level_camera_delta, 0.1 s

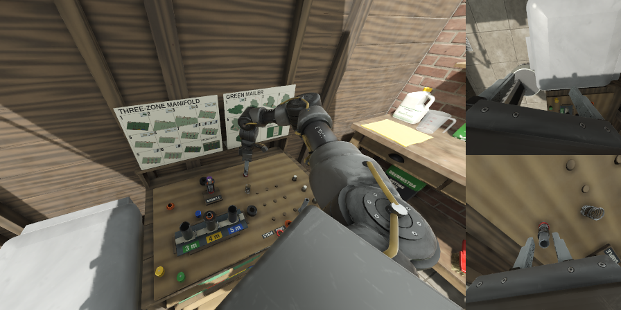R 76 590 630, 0 100 0, -14 0 -99, 37. L -522 346 -22, 0 100 0, -7 0 100, 110. Base. Camera 693, 0 64 77, 100 0 0

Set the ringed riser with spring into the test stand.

R500500500500500500477 L500500500 B500500500
